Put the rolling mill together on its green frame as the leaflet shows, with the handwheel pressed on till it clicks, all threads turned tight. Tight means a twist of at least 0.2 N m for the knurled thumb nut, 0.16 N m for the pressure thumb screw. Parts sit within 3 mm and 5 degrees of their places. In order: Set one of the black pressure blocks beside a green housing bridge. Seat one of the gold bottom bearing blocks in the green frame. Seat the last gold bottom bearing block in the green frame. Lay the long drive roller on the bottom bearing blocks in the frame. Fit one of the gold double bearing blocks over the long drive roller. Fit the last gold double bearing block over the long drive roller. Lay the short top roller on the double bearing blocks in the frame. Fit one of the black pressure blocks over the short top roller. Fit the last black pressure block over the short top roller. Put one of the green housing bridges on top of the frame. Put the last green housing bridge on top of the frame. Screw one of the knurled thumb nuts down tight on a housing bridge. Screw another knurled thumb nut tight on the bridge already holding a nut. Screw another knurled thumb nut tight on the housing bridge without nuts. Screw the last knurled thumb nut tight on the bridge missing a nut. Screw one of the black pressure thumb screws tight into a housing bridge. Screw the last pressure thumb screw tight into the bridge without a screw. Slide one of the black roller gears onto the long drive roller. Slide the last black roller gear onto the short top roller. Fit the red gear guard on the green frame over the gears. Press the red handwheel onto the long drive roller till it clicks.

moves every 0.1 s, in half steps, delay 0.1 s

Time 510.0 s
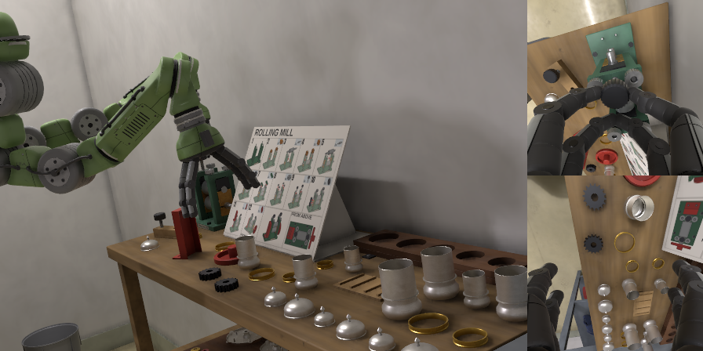C510 R469564581520598495584485552126t518426647i518574647m482574647r482426647e390538601 L446559729502599490599500515024t518520646i518480646m482497646r482506645e376523712

L486496500500580500500t500501500i500501500m500501500r500499500
L488496499500552500500i500499500m500499500r500501500
L494496498500524500500t500501500i500499500
L496498499t500501499i500499499m500499499r500501499
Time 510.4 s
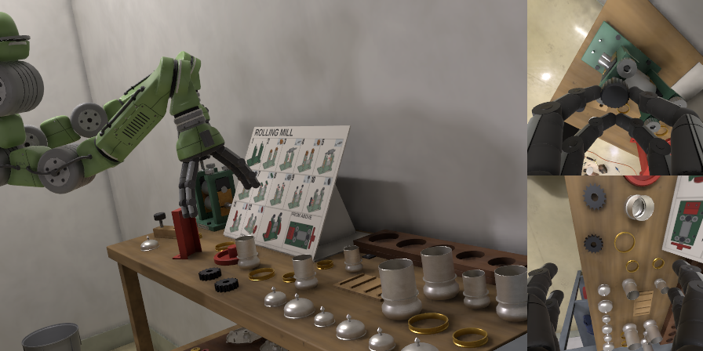C510 R469564581520598495584485552126t518426647i518574647m482574647r482426647e390538601 L444559729496599490590500456029t518522646i518477647m482495647r482508646e376519712

Lt500502499i500499499m500498499r500502499
L497500501500484500500t500509500i500493499m500488499r500512500
L501500498500462500500t500509501i500490500m500482500r500518501
L506498499500434500500t500506501i500494501m500481501
